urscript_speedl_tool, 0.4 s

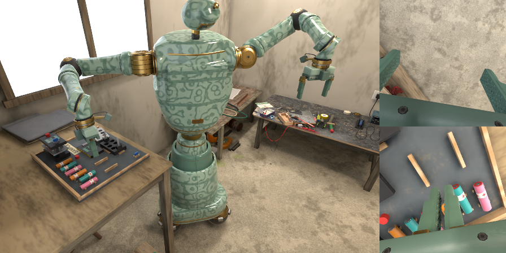R -379 545 729, 10 99 -11, 61 -15 -78, 6. L 522 376 912, 0 100 0, 98 0 20, 110. Base. Camera 629, 0 50 86, 100 0 0

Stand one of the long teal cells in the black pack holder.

speedl(in_tool([-0.060, 0.053, 0.053, 0.21, -0.94, -0.66]), a=5) # right
rq_move(192) # right
speedl(in_tool([0.000, 0.000, 0.000, 0.00, 0.00, 0.00]), a=5) # left
rq_move(0) # left
set_base([0.000, 0.000, 0.000])
